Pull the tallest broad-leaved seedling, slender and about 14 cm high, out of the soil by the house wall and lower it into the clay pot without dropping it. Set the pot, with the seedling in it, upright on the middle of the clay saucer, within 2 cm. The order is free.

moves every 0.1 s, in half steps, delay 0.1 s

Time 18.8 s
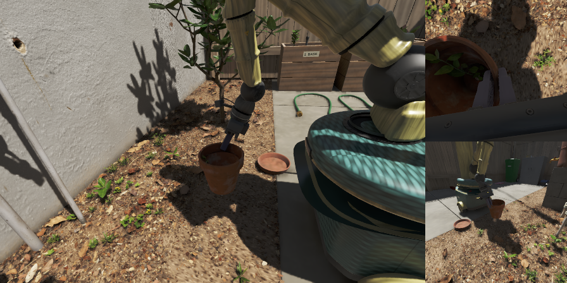C530 R508596406459591505526506596010e519468381

R585496565496530499500
R586498561497530500500
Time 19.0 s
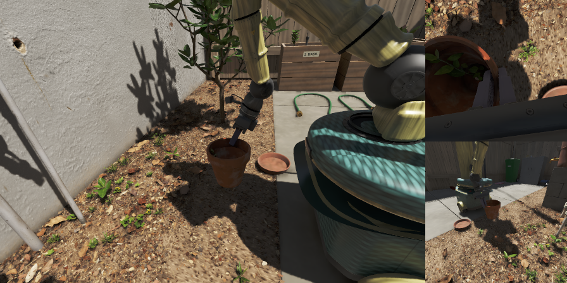C530 R517596413461591509537506593010e522468387

R587500558497530500500
R587502555497530500500
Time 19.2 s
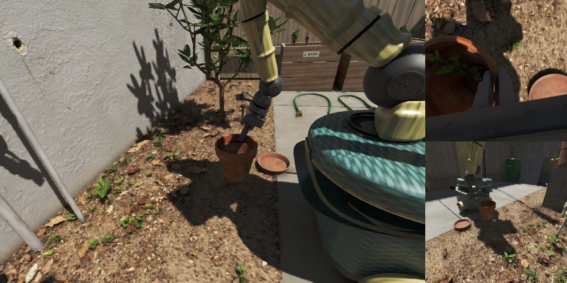C530 R527596420462592514547506588010e525469393

R589504553497532500500
R594506549497532500500
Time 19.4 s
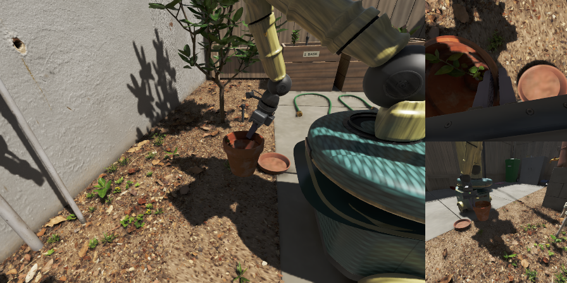C530 R536597426465592519557505582010e529470399

R595508547497532503500
R594510543497532503500
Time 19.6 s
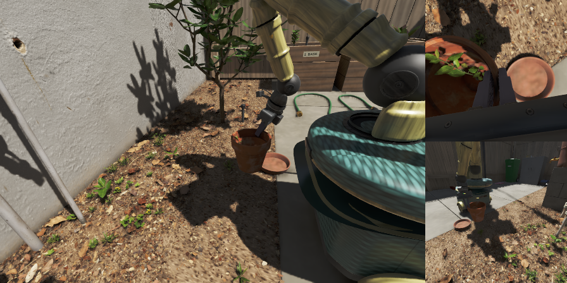C530 R547598431468592523567505574010e533472405

R597512540497532500500
R594512534497532500500
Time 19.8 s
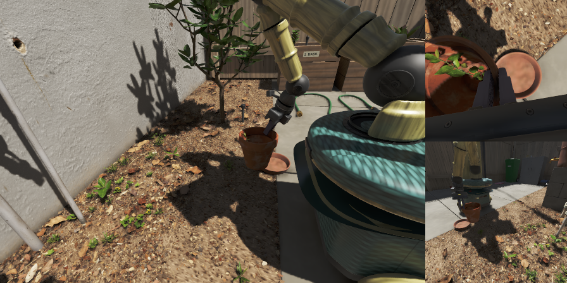C530 R557600436471592527575505565010e538475412

R589512529499530501500
R573510521499524501500
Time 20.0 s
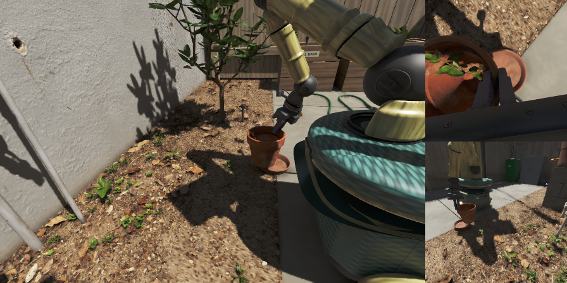C530 R568602439475592530583504556010e543478417

R560508517497520503500
R544504511497516503500
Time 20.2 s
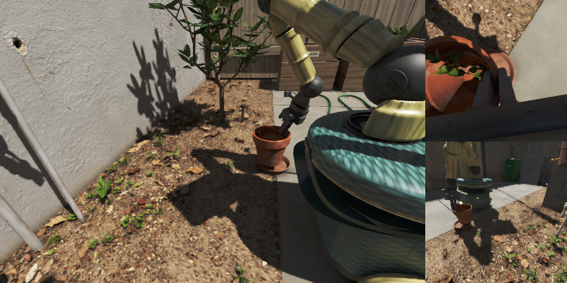C530 R575604441479592532587503549010e547481422

R528500506499510504500
R514498500
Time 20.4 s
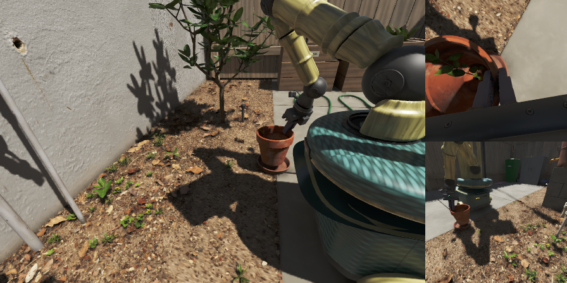C530 R579604442480592533590503544010e550482424

R507496499
hold
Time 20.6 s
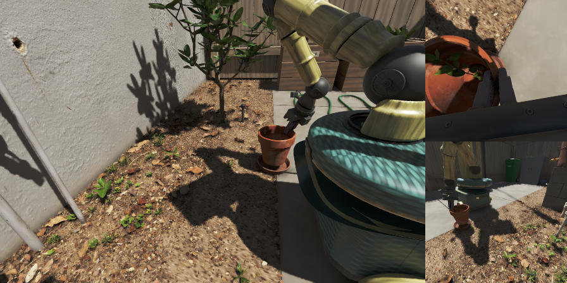C530 R581605442480592533590504543010e551483425

R499494501500500506500
hold
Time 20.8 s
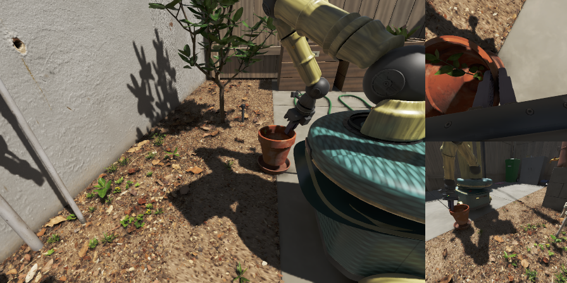C530 R581605443480592533590504543010e552483425

hold
R497496497499500504500
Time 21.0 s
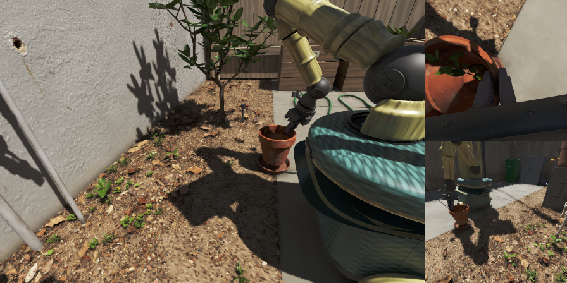C530 R581605443480592534590504543010e552483425

R494496497
R496502499500500506500
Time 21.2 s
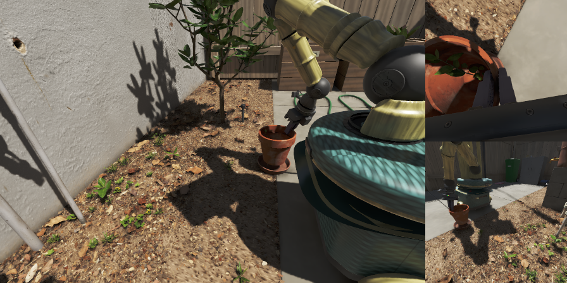C530 R581605443480592534590504542010e552483425

R501516501504500507500
R504524501504500507500e495546518
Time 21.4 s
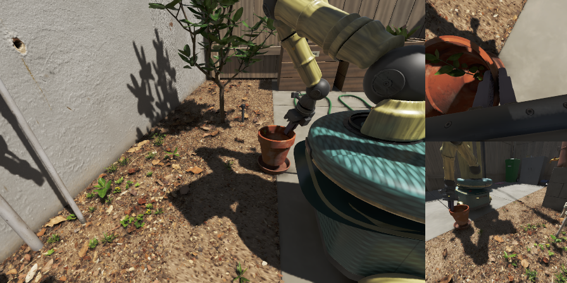C530 R581606443479591535590504542010e552484426

R501524499e494542514
R500520497500500506500e505528514
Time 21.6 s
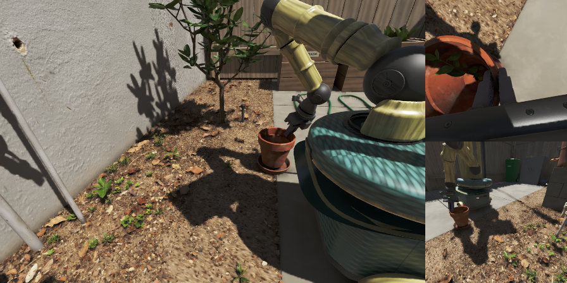C530 R581609443478590537590505543010e551490428

R501520499e508526514
R499514499e510516510
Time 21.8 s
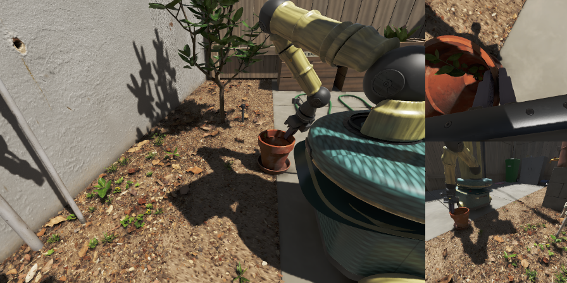C530 R581612443478590538590505542010e550494429

R500504497e511502506
Re510498504
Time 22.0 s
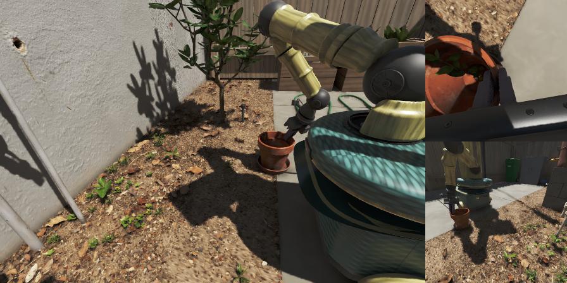C530 R581613443477590537590505543010e550496430

Re507500504
Re506500503
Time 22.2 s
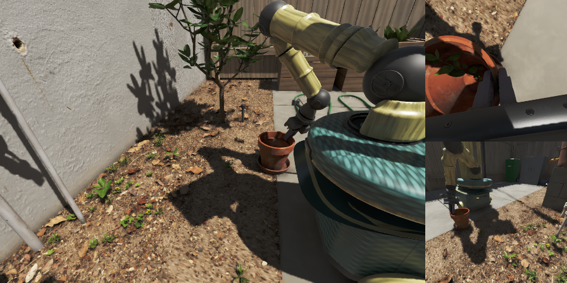C530 R581613443477590537590505542010e550496430

Re506498503
R499500499e504498501
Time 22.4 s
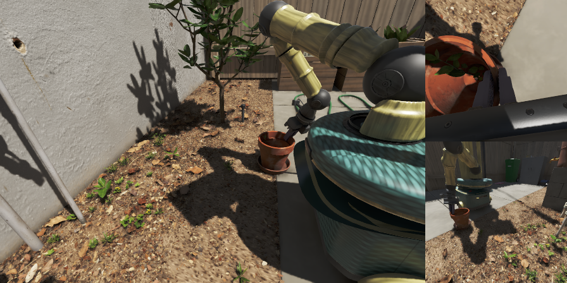C530 R581613443477590537590506542010e550496430

R500500500500500500526
hold
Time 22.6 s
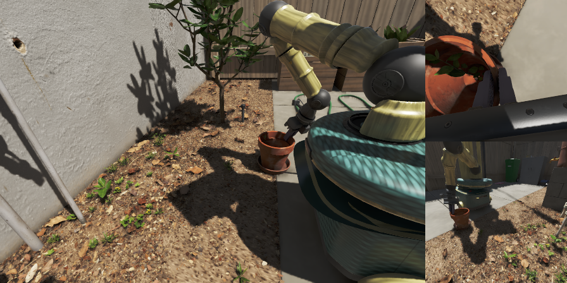C530 R581613443477590537590505542012e550496430

R500498500499500499500
hold
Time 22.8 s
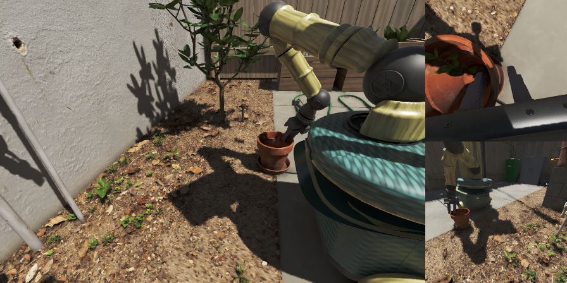C530 R581613443478590537590505542036e550496430

R501488499
R504474496
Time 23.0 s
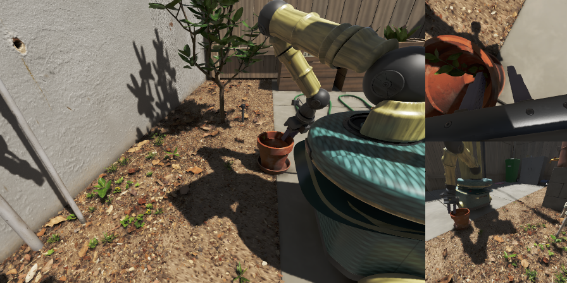C530 R581613443478590537590505542036e550496429

R504460493500498500503
R504448493
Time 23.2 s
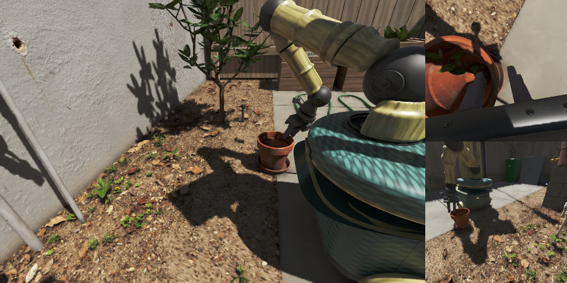C530 R582610442478590537590505542036e550493429

R504438493500500500519
R504428490
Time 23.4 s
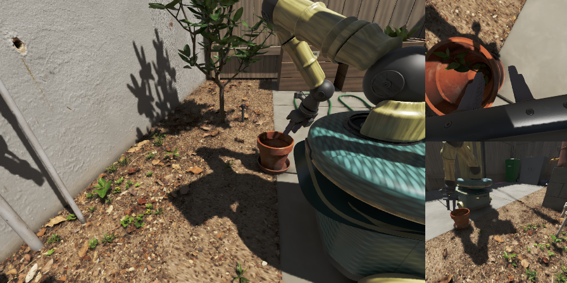C530 R582604442478590537590505543050e551487427

R506428492500500500512
R504440493
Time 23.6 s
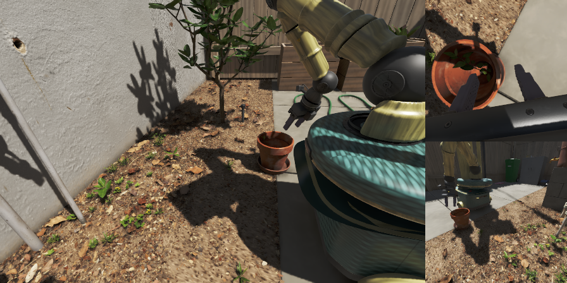C530 R583595441478590537590505543068e553479423

R503462494
R503482497
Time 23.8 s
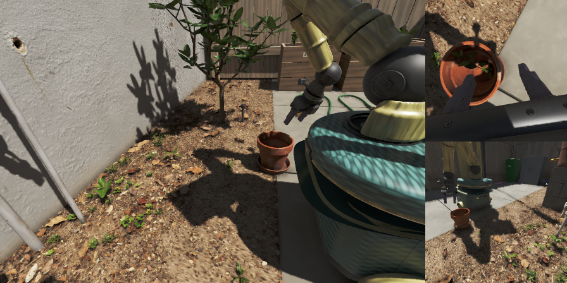C530 R583590440478590537590505543070e555471419

hold
hold
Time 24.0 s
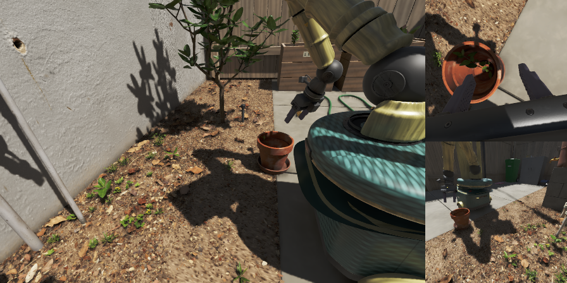C530 R584589440478590537590505543070e555468417

hold
hold
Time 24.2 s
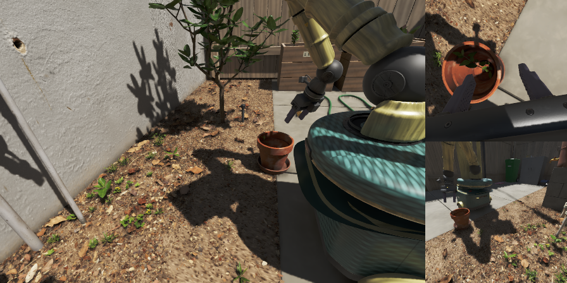C530 R584589440478590537590505543070e555468417

hold
hold
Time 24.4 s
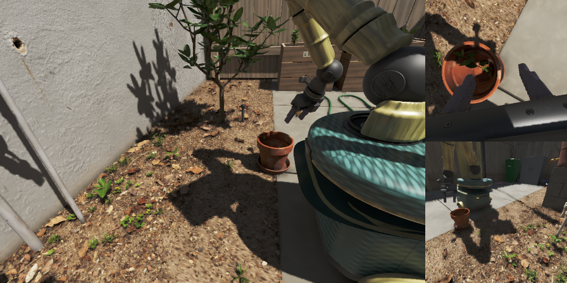C530 R584589440478590537590505543070e555468417

hold
hold
